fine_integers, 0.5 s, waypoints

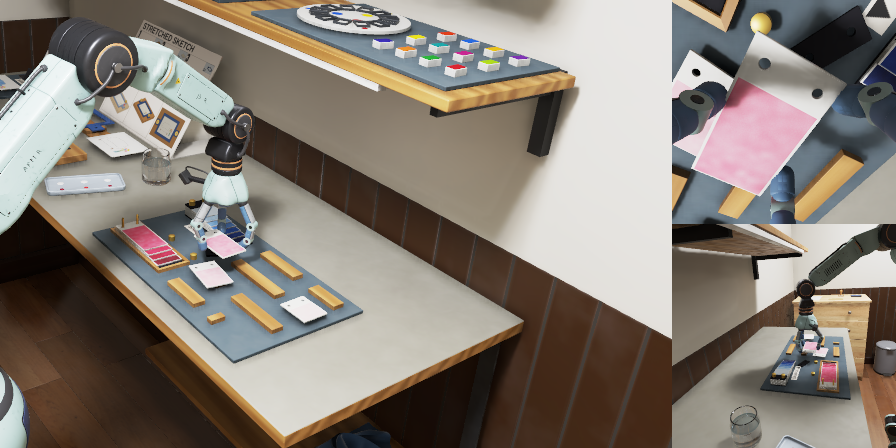R 515 177 64, 0 -1 -100, 99 13 0, 71, tips 0 -48 147, 37 20 146, -36 20 147. Base. Camera -144 -1111 833, 53 72 -44, 83 -54 10
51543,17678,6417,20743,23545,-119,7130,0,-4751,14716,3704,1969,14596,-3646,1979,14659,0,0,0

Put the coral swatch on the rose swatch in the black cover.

43893,29584,6430,20846,23454,-119,5631,0,-3814,14658,3353,1299,14438,-3241,1258,14546,-22,-5,0
